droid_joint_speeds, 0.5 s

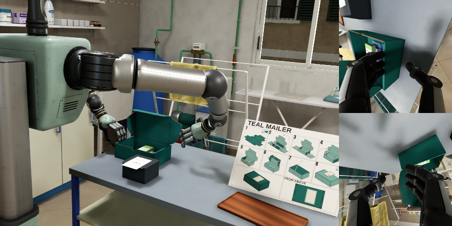R joints 84 53 -112 73 -22 34 -18, 669 -268 126, 31 68 -67, -84 53 14, 44, tips 0 -32 144, 23 30 146, 0 30 147, -23 30 147. L joints 67 34 -83 66 -57 21 29, 610 100 67, -1 -65 -76, 2 76 -65, 47, tips 0 33 145, 23 -32 147, 0 -32 147, -23 -32 147. Torso joints 838. Base. Camera -708 -869 639, 86 44 -25, 47 -88 5

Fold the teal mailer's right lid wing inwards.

[-0.09, -0.46, 0.02, -0.73, 0.09, 0.30, -0.17, 0.65, 0.000, 0.000, 0.000, 0.000, 0.000, 0.000, 0.000, 0.000, 0.000, 0.000, 0.000, 0.000, 0.00, 0.01, 0.00, 0.02, 0.00, -0.01, 0.01, 0.75, 0.000, 0.000, 0.000, 0.000, 0.002, 0.000, 0.000, 0.002, -0.001, 0.000, 0.002, -0.001, 0.000, 0.000, 0.000, 0.000]
